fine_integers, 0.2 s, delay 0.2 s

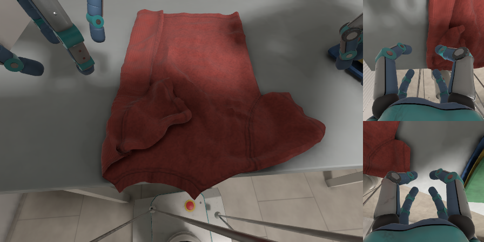R 276 -266 95, -1 0 -100, -36 -93 1, 34, tips 0 -24 123, 24 0 123, 0 24 124, -24 0 124. L 321 95 122, 0 -1 -100, 61 -79 0, 60, tips 0 37 123, 36 0 123, 0 -37 123, -36 0 123. Base. Head -8 60. Camera 143 -9 239, 49 -7 -87, -14 -99 0
27578,-26555,9466,30827,-5698,-136,3407,0,-2384,12302,2390,0,12338,0,2363,12356,-2391,0,12356,32052,9474,12199,29680,10150,-62,5983,0,3669,12317,3638,0,12322,0,-3654,12324,-3648,0,12319,0,0,0,-1380,10482

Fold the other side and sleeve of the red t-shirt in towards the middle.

28411,-25779,9527,30917,-5135,-158,3355,0,-2393,12302,2401,0,12334,0,2352,12360,-2379,0,12360,32170,8909,12167,29761,9933,-93,6029,0,3650,12315,3674,0,12328,0,-3713,12316,-3710,0,12312,16,244,-411,-1369,10462
